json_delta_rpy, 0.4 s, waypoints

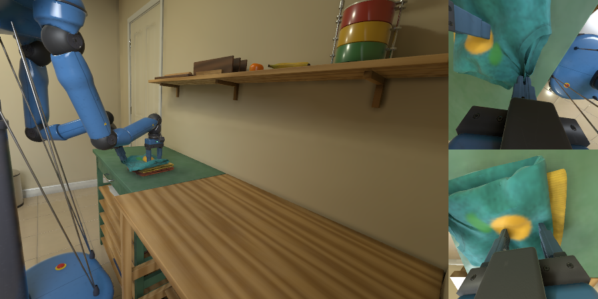R 505 -73 64, 1 1 -100, 100 8 1, 60. L 362 -2 76, 32 -13 -94, -95 -9 -31, 3. Base. Camera -145 -1106 397, 76 61 -21, 64 -76 8

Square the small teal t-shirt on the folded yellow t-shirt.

{"right": {"position": {"x": 1.5, "y": -0.3, "z": -2.0}, "rotation": {"roll": 0.0, "pitch": -0.4, "yaw": 0.0}, "grip": 0.63}, "left": {"position": {"x": -2.1, "y": 0.4, "z": -5.9}, "rotation": {"roll": 1.1, "pitch": 0.0, "yaw": 0.4}, "grip": 0.19}}
